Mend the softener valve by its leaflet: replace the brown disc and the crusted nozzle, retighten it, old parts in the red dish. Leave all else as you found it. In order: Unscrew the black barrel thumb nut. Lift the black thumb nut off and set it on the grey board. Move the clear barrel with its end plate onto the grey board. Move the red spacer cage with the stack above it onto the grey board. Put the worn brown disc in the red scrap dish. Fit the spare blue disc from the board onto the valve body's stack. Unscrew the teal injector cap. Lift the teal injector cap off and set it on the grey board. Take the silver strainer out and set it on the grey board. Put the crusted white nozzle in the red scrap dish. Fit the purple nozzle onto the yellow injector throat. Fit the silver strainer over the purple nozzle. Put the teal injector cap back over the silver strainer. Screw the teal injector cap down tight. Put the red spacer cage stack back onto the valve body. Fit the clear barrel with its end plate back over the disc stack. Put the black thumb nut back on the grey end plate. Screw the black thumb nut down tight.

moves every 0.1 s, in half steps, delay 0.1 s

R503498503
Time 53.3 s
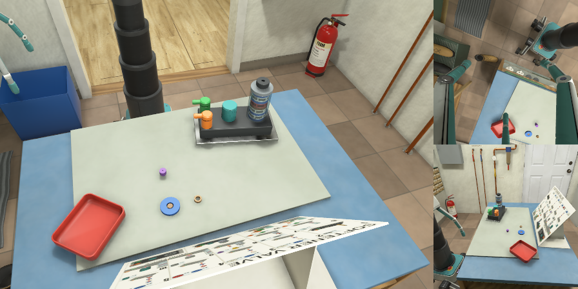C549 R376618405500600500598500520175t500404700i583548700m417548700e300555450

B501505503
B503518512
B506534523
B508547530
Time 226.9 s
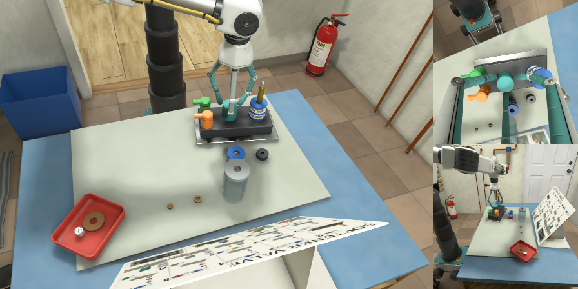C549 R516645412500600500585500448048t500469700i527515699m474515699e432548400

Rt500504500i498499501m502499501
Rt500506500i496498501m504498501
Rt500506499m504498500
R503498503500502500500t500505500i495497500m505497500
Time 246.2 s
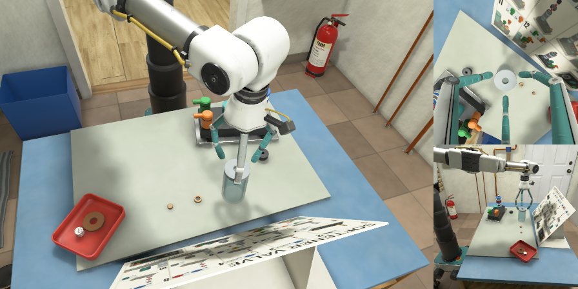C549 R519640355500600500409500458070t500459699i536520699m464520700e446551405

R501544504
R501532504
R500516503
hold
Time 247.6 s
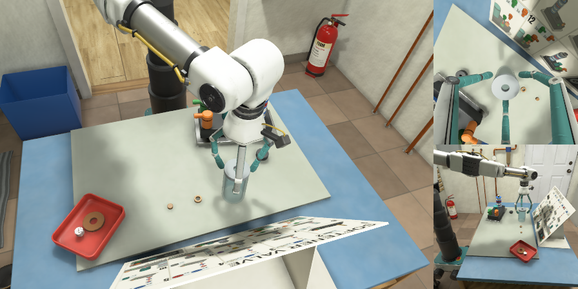C549 R519647355500600500409500457066t500461699i534520700m466520700e448555407

Rt500504500i496498500m504497500
R500498506t500501500i499499500m501499500
Rt500505500i494496499m506496499
Rt500509498i488493497m513492497
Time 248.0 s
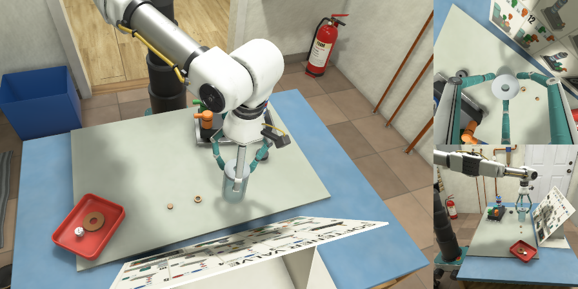C549 R519647355500600500410500457057t500465699i530517699m470518700e448555407

Rt500514497i483490495m518489495
R500486503
R500468506i485492496
R503442511500494500500
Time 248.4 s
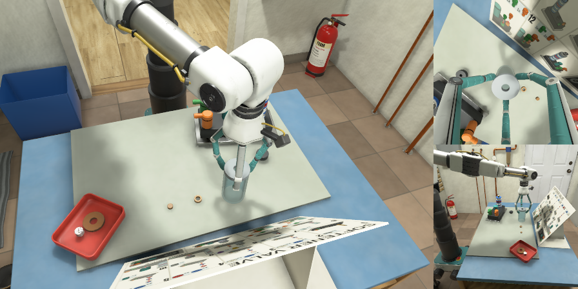C549 R519645355500600500409500457053t500467699i528516699m471517699e447554406

R507418524500486500500
R512402541500476500500
R517398558500466500500
R521400571501458501500
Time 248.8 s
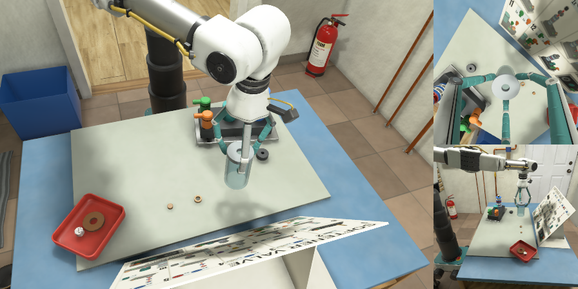C549 R521630361501600499415500447053t500467699i528516699m471517699e442546402

R522406581501454501500
R526412588501452501500
R527418595500450500500
R527424598500450500500
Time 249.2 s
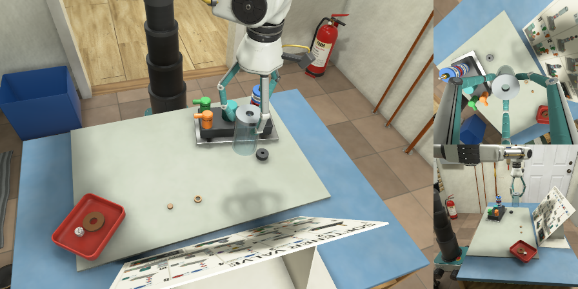C549 R526613377500600499437500422053t500467699i528516699m471517699e439538401

R529430603501454501500
R530436601501460501500
R529444597501466501500
R525456584500476500500
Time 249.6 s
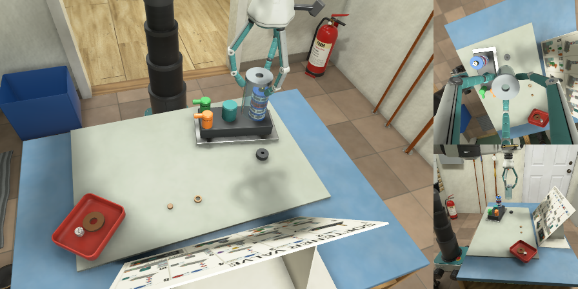C549 R530603394500600499458499409053t500467699i528516699m471517699e441533401

R520468567
R513480546501494501500
hold
Rm516488495
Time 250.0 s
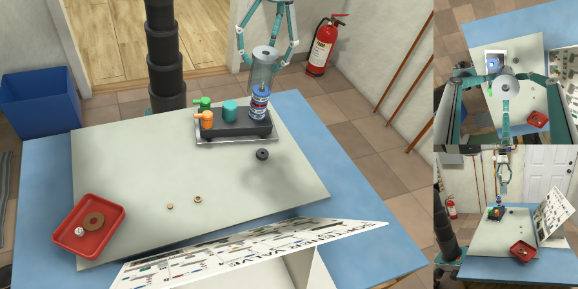C549 R532600401500600499461499408053t500467699i528516699m471517699e443531402

R501498504
hold
hold
hold
hold
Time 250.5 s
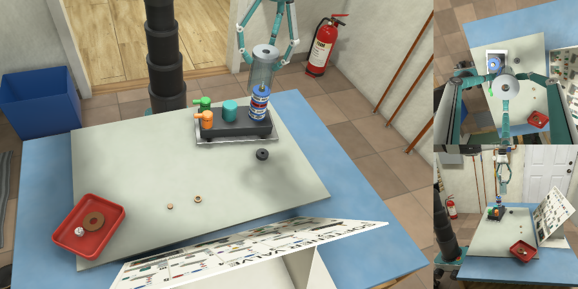C549 R532600401500600500461500408053t500467699i528516699m471517699e443531402

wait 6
R508498517
R513500534
R520502553
R523504561
R520504558
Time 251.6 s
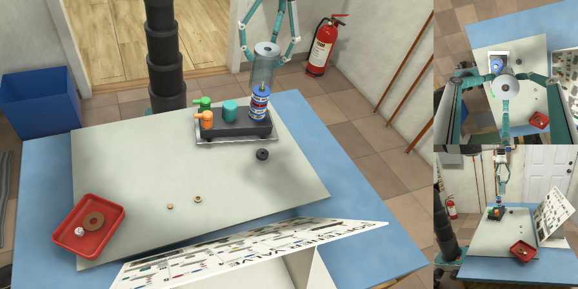C549 R534600407500600500461500408053t500467699i528516699m471517699e446531403

R516508548
R511516531
R507528516
R503538506i486491497
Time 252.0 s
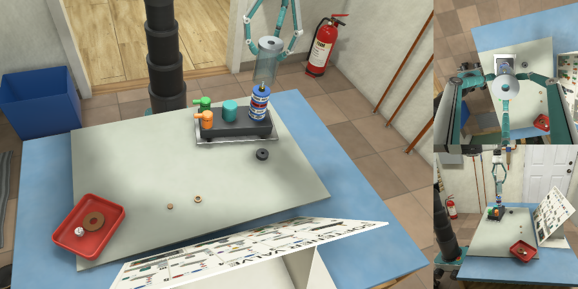C549 R537603414500600500461500408053t500467699i528516699m471517699e449533404

R500544503
R500538503
R500528503
R501516504
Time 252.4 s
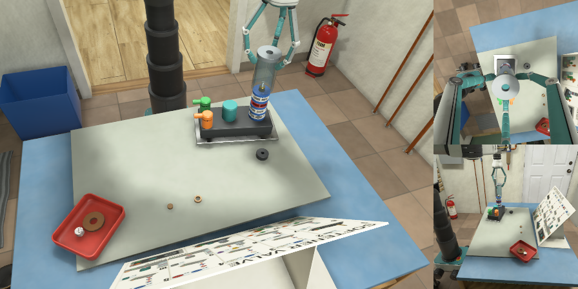C549 R537611414500600500461500408053t500467699i528516699m471517699e449536404

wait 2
R501498501
hold
R501500501
R500516503
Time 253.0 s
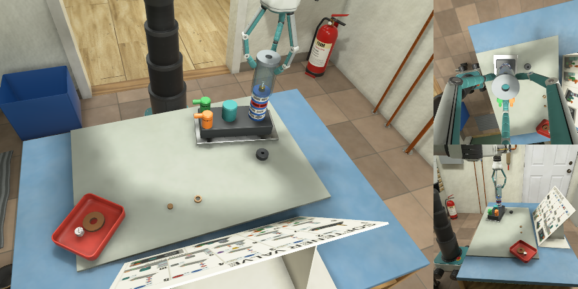C549 R537612414500600500461500408053t500467699i528516699m471517699e449537404

R500538503
R500560503
R501572501
R503578503
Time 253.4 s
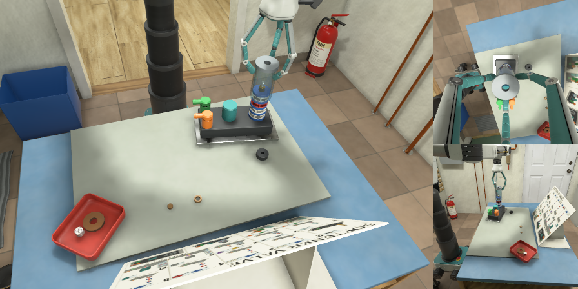C549 R537621414499600500461500408053t500467699i528516699m471517699e449542405

R503576503499500499500
R501562504
R500546503
R500524503
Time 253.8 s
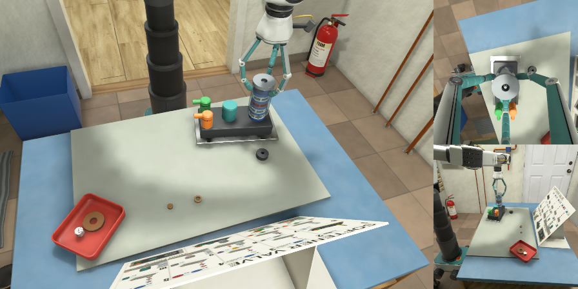C549 R537632414500600500461500408053t500467699i528516699m471517699e449548406

hold
R501500504
hold
hold
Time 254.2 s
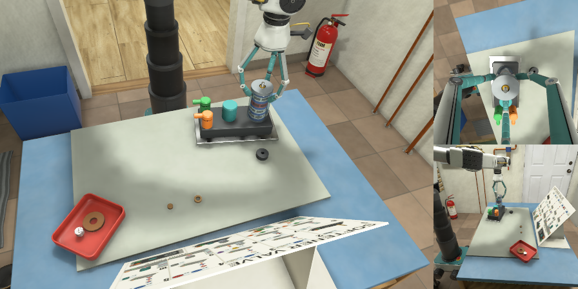C549 R537634414500600499461500408054t500466699i528516699m471517699e449549406

Rt500509498i489494497m512492497
Rt500503499i496498499m504497499
R501498501500498500500t500499500i501500500m499500500
R501494501t500499500i501501500m499501500
R501476501t500498500i502501500m499501500
R501456501t500498500i502501500m498501500
R501440499t500494500i506503500m495503500
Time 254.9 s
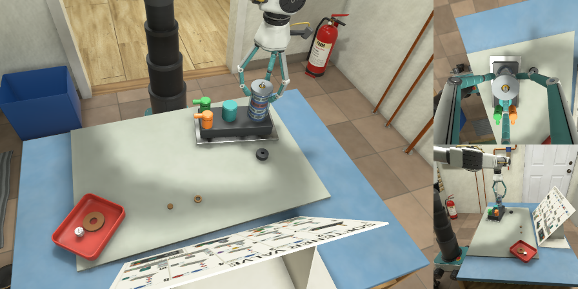C549 R537632414500600500462500407058t500464699i530517699m469518699e449547405

R502436490i506503500
R505440468m496502500
R508450442
R509478422
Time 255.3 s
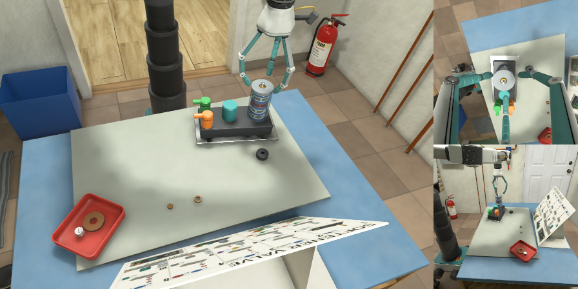C549 R538621409500600500462500407070t500459699i536520699m464521699e449542405

R509512414
R509554420
R509586428
R507610444
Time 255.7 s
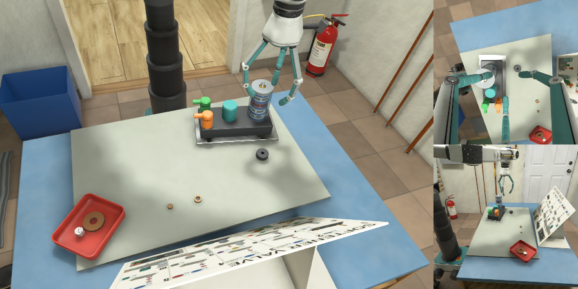C549 R539628395500600500462500407070t500459699i536520699m464521699e451545406

R505618453497502500500
R504620466
R503612475
R503592483
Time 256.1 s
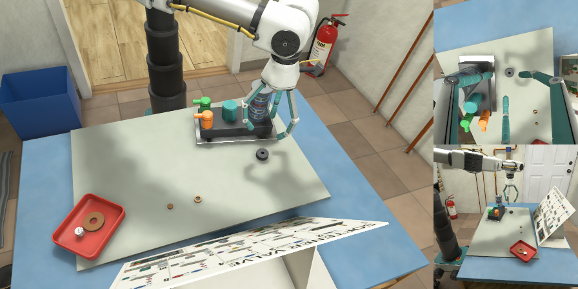C549 R540646388500600500461500408070t500459699i536520699m464521699e456556411

R502568490
R502538496
hold
R500502503500500500500
